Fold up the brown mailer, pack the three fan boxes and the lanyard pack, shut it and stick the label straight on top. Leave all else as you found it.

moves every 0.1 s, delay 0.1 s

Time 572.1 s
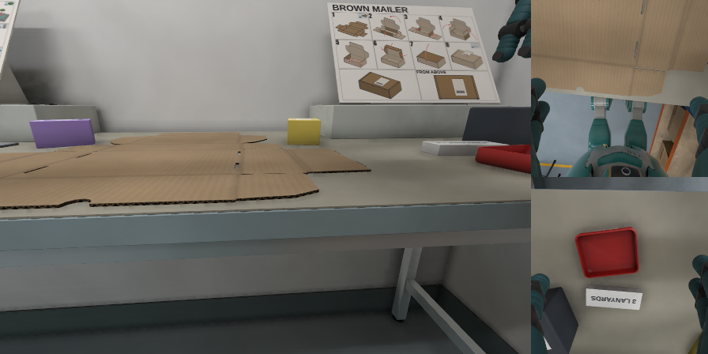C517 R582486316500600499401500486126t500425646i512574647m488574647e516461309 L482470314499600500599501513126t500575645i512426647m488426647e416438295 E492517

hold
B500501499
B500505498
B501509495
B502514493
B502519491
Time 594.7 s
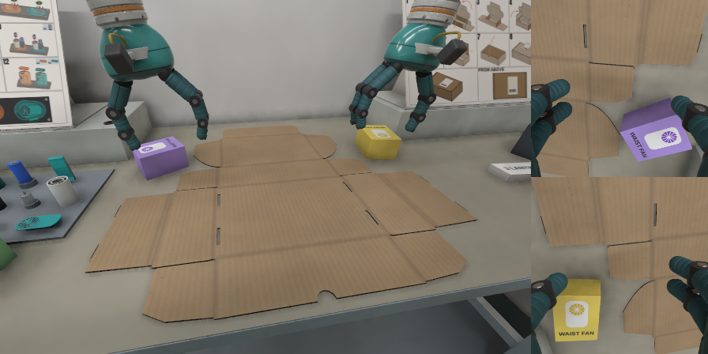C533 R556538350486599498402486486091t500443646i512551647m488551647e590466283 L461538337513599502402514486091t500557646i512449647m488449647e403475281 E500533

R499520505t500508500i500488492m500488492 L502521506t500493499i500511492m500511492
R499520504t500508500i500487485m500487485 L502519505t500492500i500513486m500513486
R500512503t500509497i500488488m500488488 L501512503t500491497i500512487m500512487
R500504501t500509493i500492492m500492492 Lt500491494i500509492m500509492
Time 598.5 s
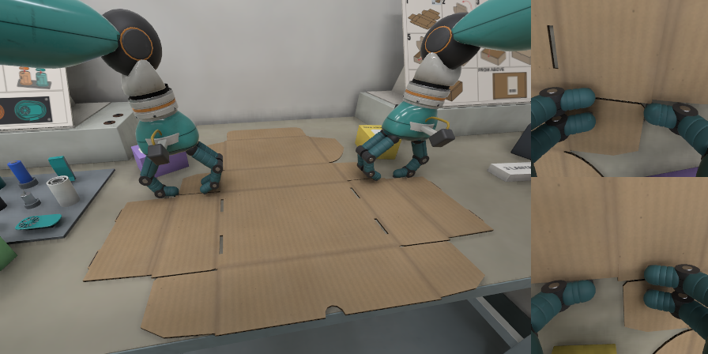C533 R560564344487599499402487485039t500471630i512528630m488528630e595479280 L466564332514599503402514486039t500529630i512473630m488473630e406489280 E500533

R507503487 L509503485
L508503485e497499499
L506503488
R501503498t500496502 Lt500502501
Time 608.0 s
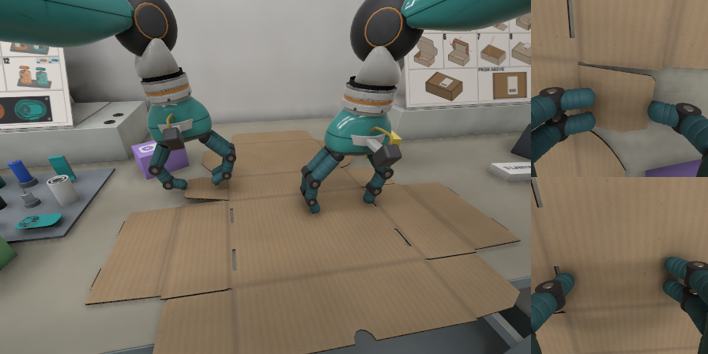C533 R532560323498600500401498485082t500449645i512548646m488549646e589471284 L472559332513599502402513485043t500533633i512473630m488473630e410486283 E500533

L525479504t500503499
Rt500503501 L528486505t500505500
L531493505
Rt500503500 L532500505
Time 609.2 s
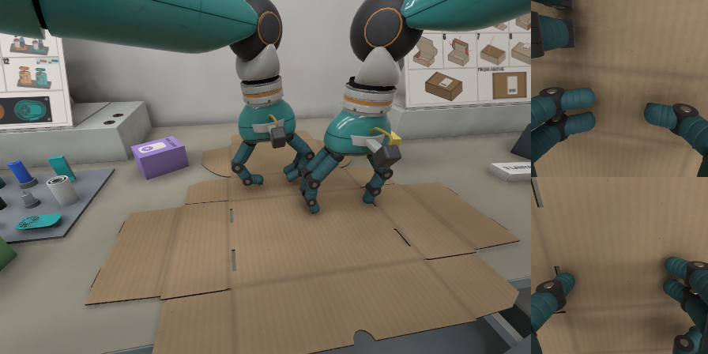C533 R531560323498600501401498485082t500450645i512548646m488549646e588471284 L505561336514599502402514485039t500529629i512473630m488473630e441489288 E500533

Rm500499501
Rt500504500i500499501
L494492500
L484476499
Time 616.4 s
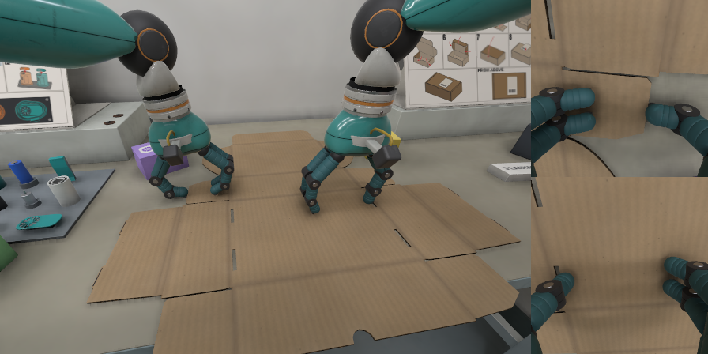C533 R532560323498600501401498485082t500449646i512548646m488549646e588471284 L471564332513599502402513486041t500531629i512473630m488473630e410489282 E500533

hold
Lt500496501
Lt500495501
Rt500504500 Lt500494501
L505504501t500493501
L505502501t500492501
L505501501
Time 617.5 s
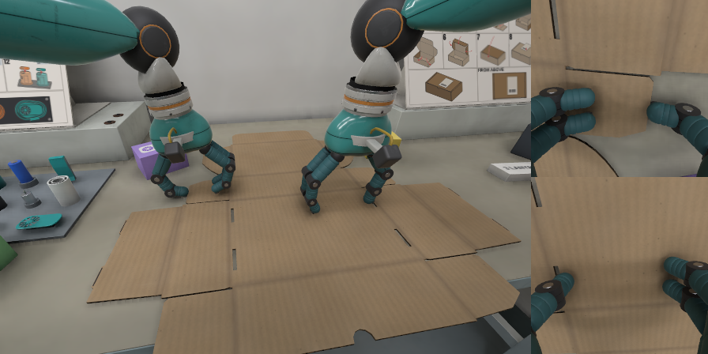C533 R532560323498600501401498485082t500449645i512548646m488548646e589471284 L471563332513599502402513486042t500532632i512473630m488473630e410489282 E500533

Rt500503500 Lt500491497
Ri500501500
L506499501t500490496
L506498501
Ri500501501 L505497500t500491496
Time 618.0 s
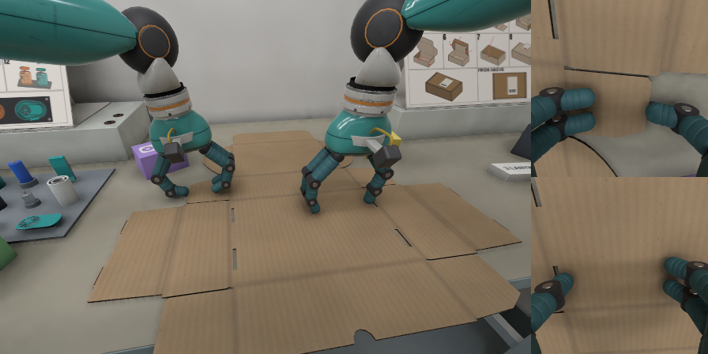C533 R532560323498600501401498485083t500448645i512548646m488549646e588471284 L471563332513599502402514486041t500530631i512473630m488473630e410489282 E500533

L506496500t500491495
L506496500500500498500
L506497500
L506498500500500498500
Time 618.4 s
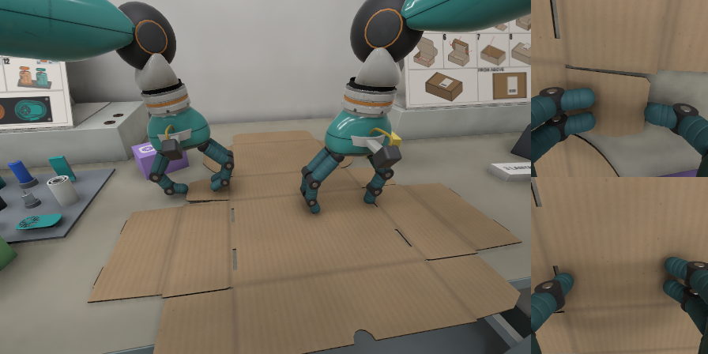C533 R532560323498600501401498485083t500448645i512548646m488549646e588471284 L471562332514599502402514486039t500529630i512473630m488473630e409488282 E500533

hold
hold
hold
L507497501
L508494501500500501500
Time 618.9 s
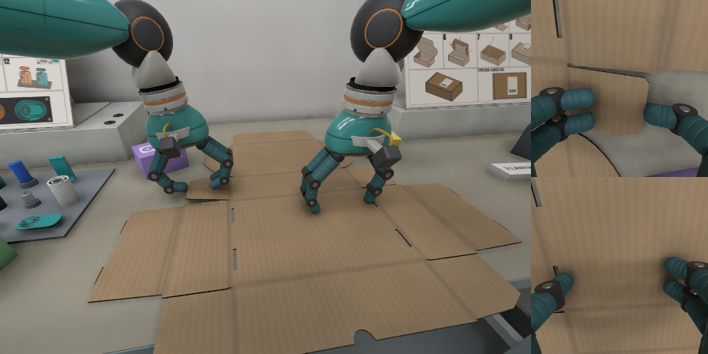C533 R532560323498600501401498485083t500448645i512548646m488549646e588471284 L471561332515599503402515486039t500528629i512473630m488473630e409488282 E500533

L509491501
L510490501t500493498
L509490501t500498499
L506489501t500505502
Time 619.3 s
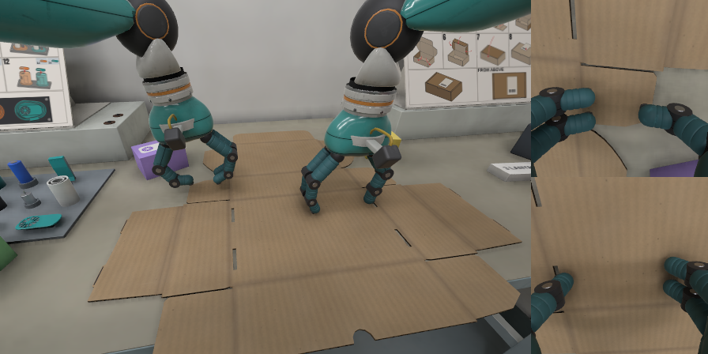C533 R532560323498600501401498485083t500448645i512548646m488549646e588471284 L473559332514599503402514486034t500524627i512473630m488473630e410486283 E500533

Ri500500501 L507489501t500506502
Rt500504501m500500501 L508490502t500505502
L505494502
Rt500504500i500499501
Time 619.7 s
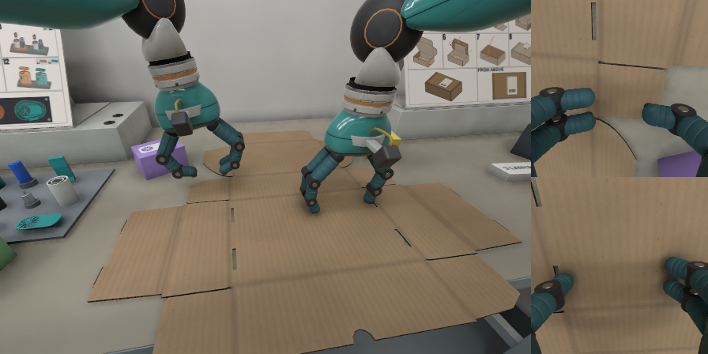C533 R532560323498600501401498485083t500448645i512548646m488549646e588471284 L476553332514599503402514486038t500528629i512473630m488473630e412484284 E500533

Rt500505500m500499501
Rt500507500i500497501m500498501
Ri500498501 L498503500
L486513499499501500500e491502496
Rt500506500 L475524498
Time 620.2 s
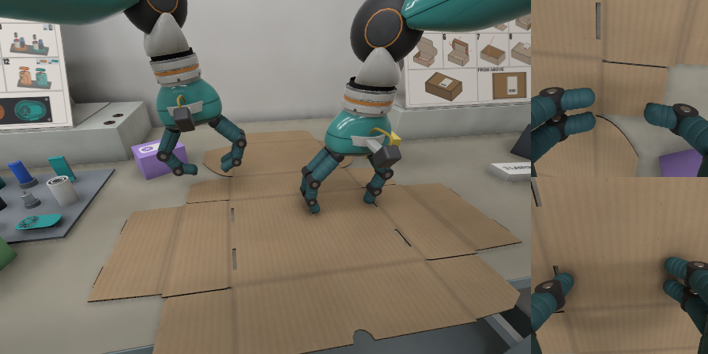C533 R532560323498600501401498485083t500448645i512548646m488549646e588471284 L477553333514599503402514486039t500529629i512473630m488473630e412484284 E500533

L480527499
L493525500
L503516501
L506508502
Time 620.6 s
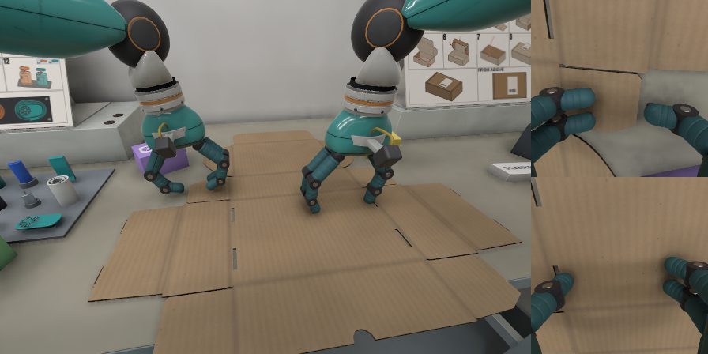C533 R532560323498600501401498485083t500448645i512548646m488549646e589471284 L469562332514599502402514487039t500529629i512473630m488473630e408488282 E500533

L508504502
Rm500499500 L509503502
L508503501
Rt500506500 Lt500498501
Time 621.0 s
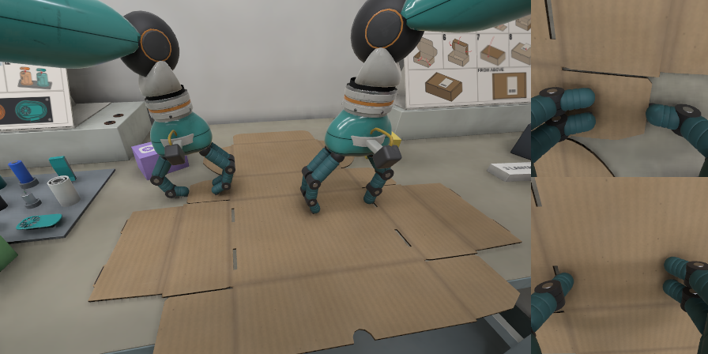C533 R532560323498600501401498485083t500448645i512548646m488549646e588471284 L472564332513599502402513486041t500531629i512473630m488473630e411489283 E500533

Rt500505501i500500501 Lt500496501
Rm500500501
Rt500504501 Lt500494501
Rt500504500m500501501 L504502501500501498500t500494501
L504500501501501497500t500493501
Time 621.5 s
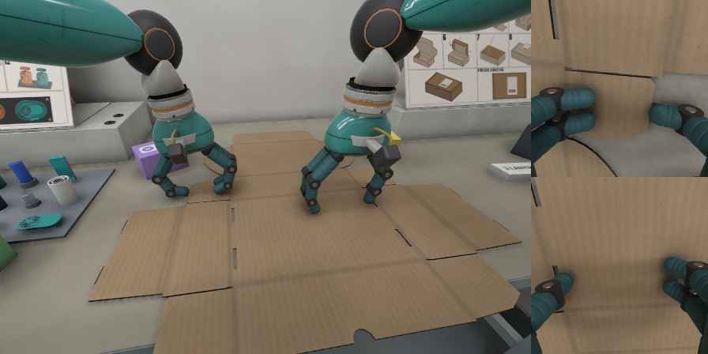C533 R532560323498600501401498485083t500448646i512548646m488548646e588471284 L472564333513599502402513486043t500533629i512473630m488473630e412489283 E500533

L504499501501500496500t500493501
L503498501500500495500t500492500
L503496501500500495500
L504495501501501495500t500492498
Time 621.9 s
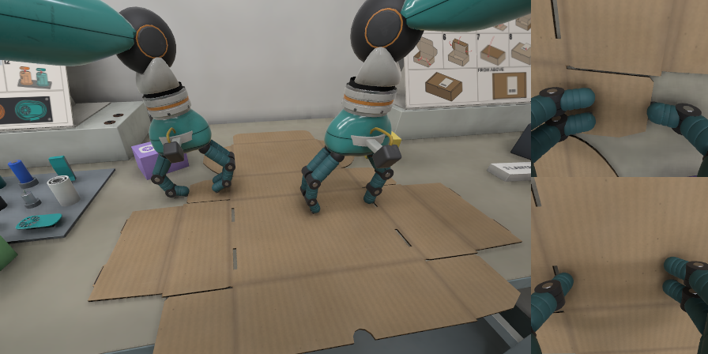C533 R532560323498600501401498485083t500448645i512548646m488548646e588471284 L472563332515599503402515486042t500532631i512473630m488473630e409489282 E500533

L504494501501501495500
L504493501501500496500t500492497
Lt500492496
Lt500492496
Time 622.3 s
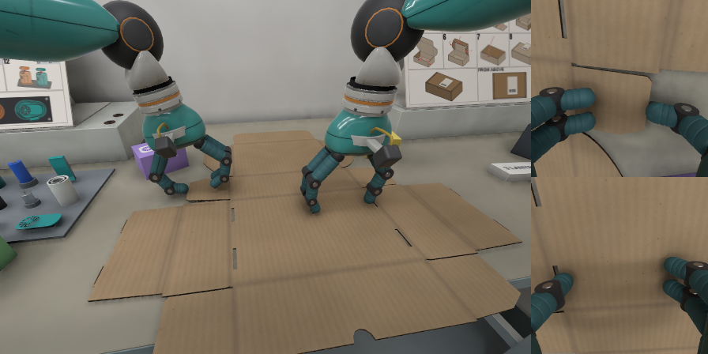C533 R532560323498600501401498485083t500448645i512548646m488548646e589471284 L471561332521598503403521487041t500530632i512473630m488473630e406489281 E500533

Rt500505500 Lt500492496
Lt500492496
hold
hold
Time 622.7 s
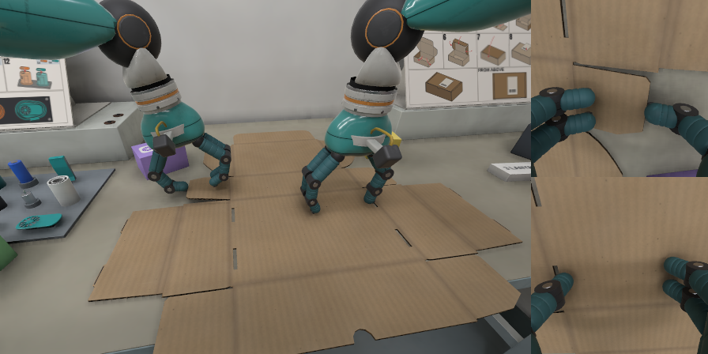C533 R532560323498600501401498485083t500448645i512548646m488548646e589471284 L471560332521598504403522487040t500529630i512473630m488473630e406489281 E500533

hold
L506496501500501496500
L506493501500501494500
L506492501501500494500
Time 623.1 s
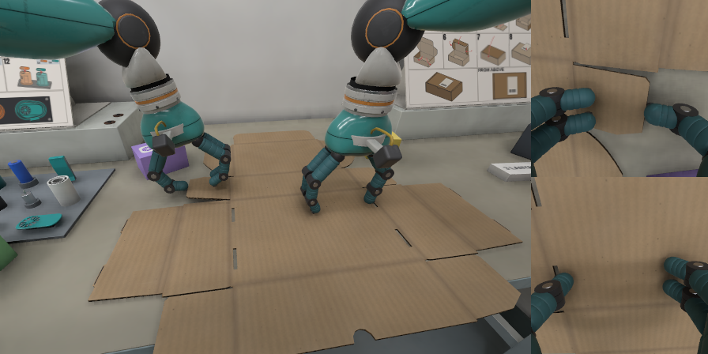C533 R532560323498600501401498485083t500448645i512548646m488549646e589471284 L471560332523597503404523487039t500529629i512473630m488473630e405489280 E500533

L506492501501500495500
L506495501
hold
Lt500495499
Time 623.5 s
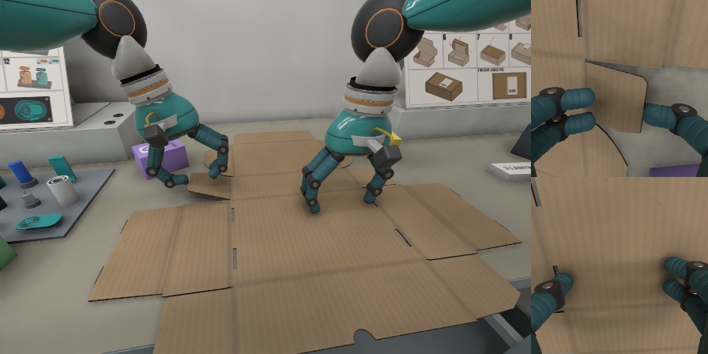C533 R532560323498600501401498485083t500448645i512548646m488549646e589471284 L472557332528596504405529487038t500527628i512473630m488473630e403488279 E500533

hold
L506500501500500500500t500496500
L508498501499500506500
L511495501498500512500
L513493501497500515500t500496500
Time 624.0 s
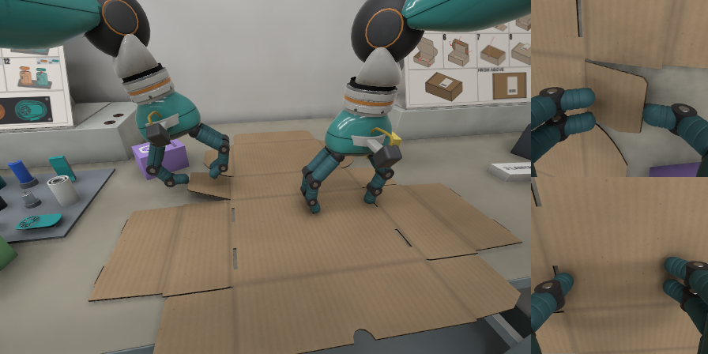C533 R532560323498600501401498485083t500448645i512548646m488549646e589471284 L472557332527596504405527487038t500528628i512473630m488473630e405487280 E500533

L514493501497501515500t500496500
L515494501498501515500t500496500e535486515
L514495501498500513500t500496500
L511497501499500508500
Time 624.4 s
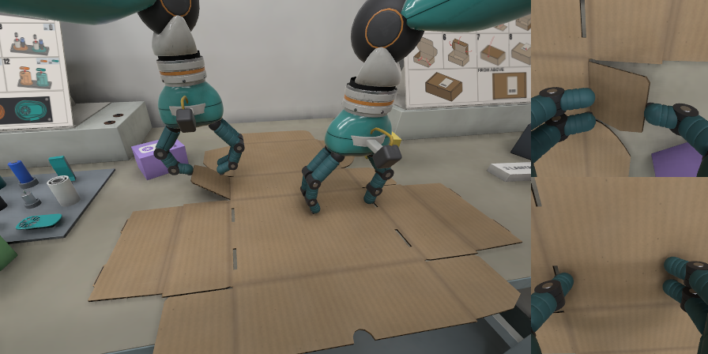C533 R532560323498600501401498485083t500448645i512548646m488549646e589471284 L475553333502600501401502487040t500529629i512473630m488473630e417482286 E500533

hold
Rm500499500
hold
Lt500494499
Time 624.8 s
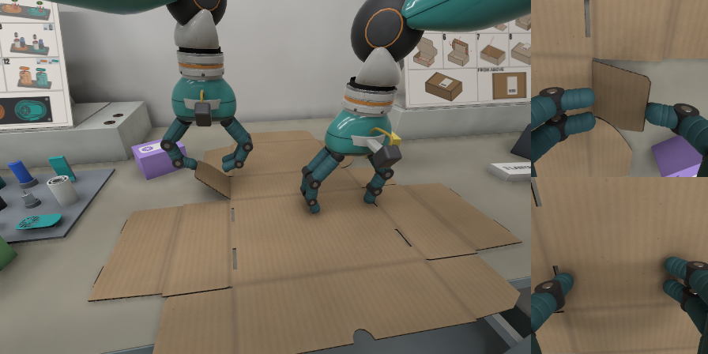C533 R532560323498600501401498485083t500448645i512548646m488549646e588471284 L476552333494600500401494487040t500530630i512473630m488473630e423480288 E500533

Rm500500501
L510499500499500501500
Rt500504501 L517494501499500502500
Rt500504500m500501500 L521492502
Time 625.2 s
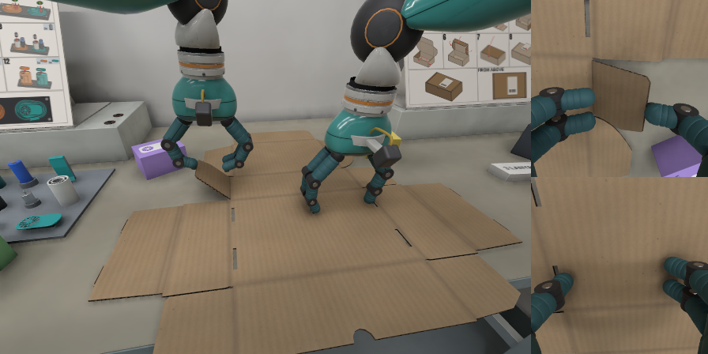C533 R532560323498600501401498485083t500448645i512548646m488548646e588471284 L477552333494600500401494487040t500529630i512473630m488473630e424480288 E500533

L522494502500500497500
L521497502501500493500
Rm500500501 L520499502501500490500t500498501
L520502502501500487500t500501502
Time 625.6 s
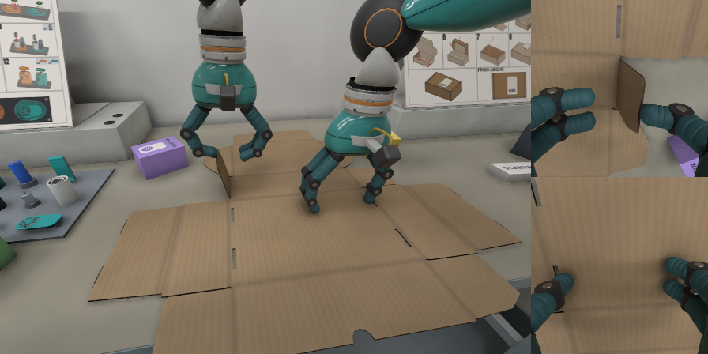C533 R532560323498600501401498485083t500448645i512548646m488549646e588471284 L485547334496600500401496487035t500525627i512473630m488473630e429478289 E500533

L520504502502500486500t500503503
L522510503502500490500t500504503
L525515503t500506504
L524521503t500506504
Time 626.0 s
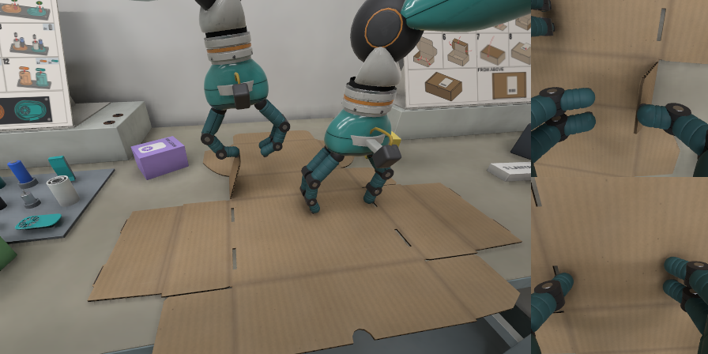C533 R532560323498600501401498485083t500448645i512548646m488549646e588471284 L495547335513599503402513487034t500523628i512473630m488473630e429482289 E500533

L522521504500500499500t500504502
L516526503t500503501
Rt500505501i500499501 L512528503t500502500
Rm500499501 L507520502
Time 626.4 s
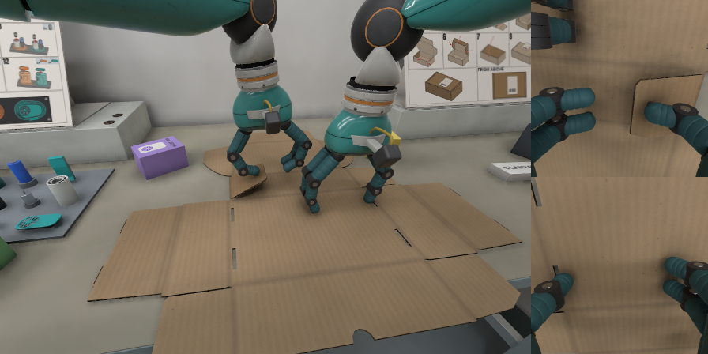C533 R532560323498600501401498485083t500448645i512548646m488549646e588471284 L504557336514599502402514487040t500530631i512473630m488473630e439487288 E500533

L502509501t500500499
Rt500506500i500498500m500498500
Rt500508500i500498501
Rt500507500 L501502500t500500501
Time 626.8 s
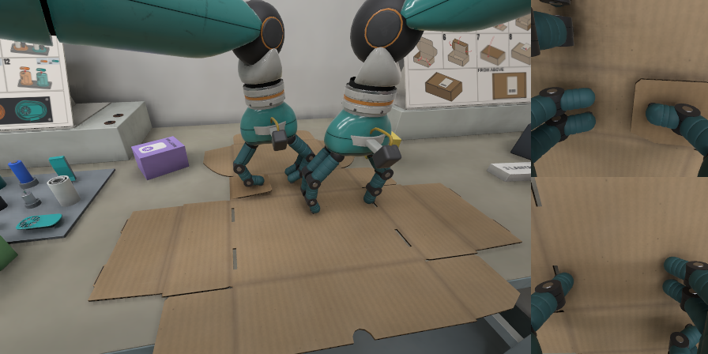C533 R532560323498600501401498485083t500448646i512548646m488548646e588471284 L505561337514599502402514487041t500530629i512473630m488473630e442489288 E500533

R501510499 L495489499e490491503
R500512499t500505500i500499501m500499501 L487473498t500499501
Rm500500501 L476466498
Rt500504500i500500501 L468470496
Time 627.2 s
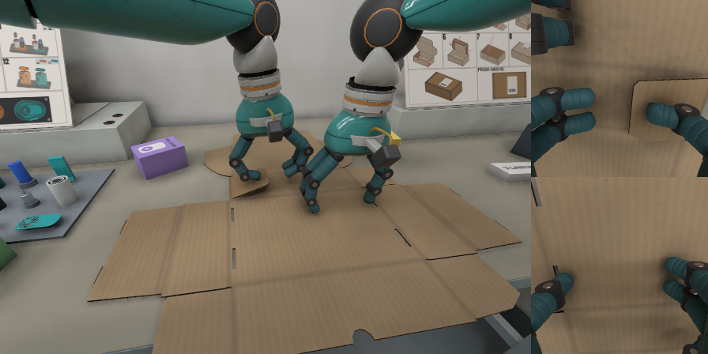C533 R531560323498600501401498485083t500448645i512548646m488549646e588471284 L503556336514599503402514487040t500530630i512473630m488473630e437486289 E500533

R501512499 L468468491500504500500
L473463484502510500500
Rm500501501 L486471474506521499500
Ri500501501 L499488465510533499500e470491492
